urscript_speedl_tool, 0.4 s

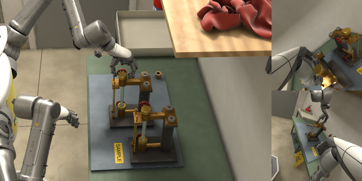R -221 1175 1030, 0 100 0, 70 0 71, 104, tips 9 -10 133, 25 112 135, 7 113 135, -11 113 131. L 5 1193 1371, -1 100 0, -100 -1 -6, 44, tips 14 -20 134, 26 -80 135, 7 -81 136, -11 -43 71. Base. Camera 1472, 3 68 73, 100 -5 0

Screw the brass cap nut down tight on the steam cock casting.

speedl(in_tool([-0.001, 0.000, 0.000, 0.00, 0.00, 0.00]), a=5) # right
rq_move(0) # right
set_thumb([0.000, 0.000, 0.000]) # right
set_index([0.000, 0.000, 0.000]) # right
set_middle([0.000, 0.000, 0.000]) # right
set_ring([0.000, 0.000, 0.000]) # right
speedl(in_tool([0.000, -0.002, 0.000, 0.01, 0.02, -1.90]), a=5) # left
rq_move(147) # left
set_thumb([0.000, 0.000, 0.000]) # left
set_index([0.000, 0.000, 0.000]) # left
set_middle([0.000, 0.000, 0.000]) # left
set_ring([0.000, 0.000, 0.000]) # left
set_base([0.000, 0.000, 0.000])
